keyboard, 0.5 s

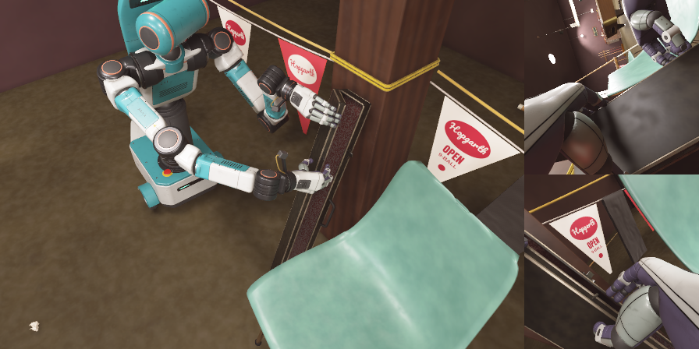R 150 937 947, 34 28 90, 90 18 -39, 40, tips 15 20 122, 21 75 123, 4 75 123, -12 76 119, -28 77 107. L 187 811 1035, 93 36 -3, -5 21 98, 93, tips 10 11 122, 20 -105 118, 3 -103 123, -14 -107 119, -28 -103 97. Camera 1583, -2 72 70, 100 3 0

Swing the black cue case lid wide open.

R> d1 f1 w8 i1 q1 l1 L> d1 r3 x8 thumb 1 -1 -1
